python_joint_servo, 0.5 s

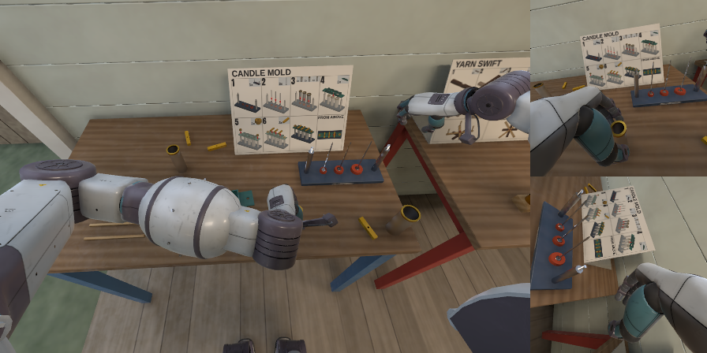R joints 40 79 -44 105 67 -37 -26, 648 -517 175, 33 -33 -88, 70 71 0, 45, tips 21 25 153, 30 90 155, 6 91 154. L joints 64 26 -101 134 8 -98 128, 390 -103 95, 10 -37 -92, -97 -26 0, 46, tips 22 -25 153, 33 -90 155, 9 -91 154. Torso joints 565. Base. Head -3 55. Camera 104 -4 694, 57 -3 -82, -5 -100 0
right.servo_j([0.703, 1.379, -0.775, 1.835, 1.165, -0.654, -0.451])
right.gripper.move(0.045)
right.move_thumb(0.021, 0.025, 0.153)
right.move_index(0.030, 0.090, 0.155)
right.move_middle(0.006, 0.091, 0.154)
left.servo_j([1.124, 0.461, -1.760, 2.347, 0.146, -1.712, 2.234])
left.gripper.move(0.046)
left.move_thumb(0.022, -0.025, 0.153)
left.move_index(0.033, -0.090, 0.155)
left.move_middle(0.009, -0.091, 0.154)
torso.move(0.565)
base.move(0.000, 0.000, 0.000)
head.move(-0.053, 0.961)

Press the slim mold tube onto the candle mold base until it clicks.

right.move_thumb(0.022, 0.025, 0.153)
right.move_middle(0.006, 0.091, 0.155)
left.servo_j([1.124, 0.460, -1.759, 2.346, 0.146, -1.712, 2.234])
left.gripper.move(0.035)
left.move_thumb(0.022, -0.030, 0.153)
left.move_index(0.033, -0.085, 0.155)
left.move_middle(0.009, -0.085, 0.155)
head.move(-0.053, 0.960)
